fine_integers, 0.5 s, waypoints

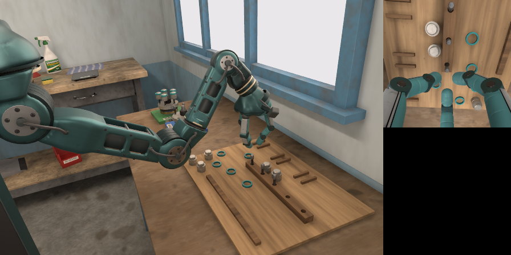R 607 49 110, 0 0 -100, -93 38 0, 20, tips 0 -19 153, 16 9 152, -16 9 152. Base. Camera 286 -580 498, 20 88 -43, 96 -27 -10
60718,4877,10957,17486,-26063,-61,2039,0,-1878,15262,1567,905,15215,-1611,930,15220,0,0,0

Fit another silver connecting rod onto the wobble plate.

61597,-6068,8718,15422,-27378,-58,2059,0,-1872,15207,1555,951,15212,-1616,944,15217,-14,0,2
